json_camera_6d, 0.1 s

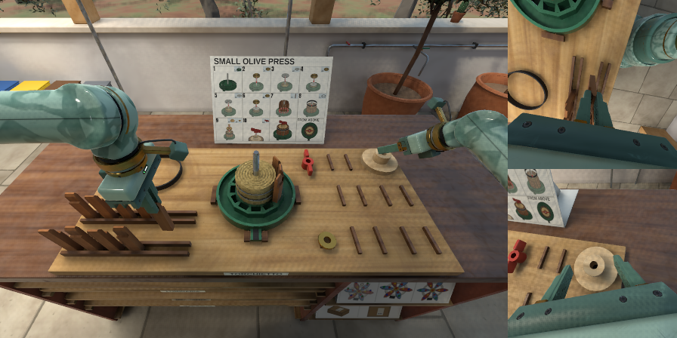R 421 -68 651, -25 7 97, 92 -29 26, 75. L -204 72 435, 0 67 74, -3 74 -67, 8. Base. Head 0 48. Camera 552, 0 -67 -74
{"right": {"position": [0.421, -0.068, 0.651], "rotation": [-0.294, -0.956, -0.005, 0.924, -0.286, 0.255], "gripper": 0.075}, "left": {"position": [-0.204, 0.072, 0.435], "rotation": [0.999, 0.025, -0.021, -0.032, 0.739, -0.673], "gripper": 0.008}, "base": [0.000, 0.000, 0.000], "head": [-0.001, 0.837]}

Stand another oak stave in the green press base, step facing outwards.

{"right": {"position": [0.422, -0.068, 0.651], "rotation": [-0.294, -0.956, -0.005, 0.924, -0.285, 0.256], "gripper": 0.075}, "left": {"position": [-0.167, 0.024, 0.454], "rotation": [0.991, 0.103, -0.090, -0.137, 0.738, -0.661], "gripper": 0.000}, "base": [0.000, 0.000, 0.000], "head": [0.000, 0.837]}
